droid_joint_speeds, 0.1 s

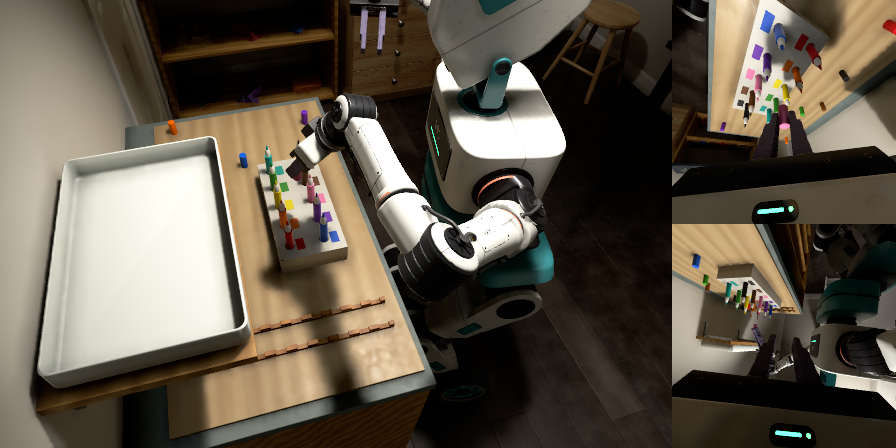R joints 118 110 -88 108 -22 97 119, 259 -335 270, 12 92 -37, -99 13 0, 31. L joints 127 41 -97 117 -78 65 -143, 451 49 220, 42 -38 -83, 67 74 1, 18. Torso joints 234. Base. Camera 403 792 929, -3 -64 -77, -100 4 0

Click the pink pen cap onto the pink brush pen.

[0.01, -0.02, 0.04, -0.02, 0.02, 0.02, 0.04, 0.76, -0.03, -0.40, -0.01, 0.04, -0.06, -0.19, 0.25, 1.00, -0.016, 0.000, 0.000, 0.00]
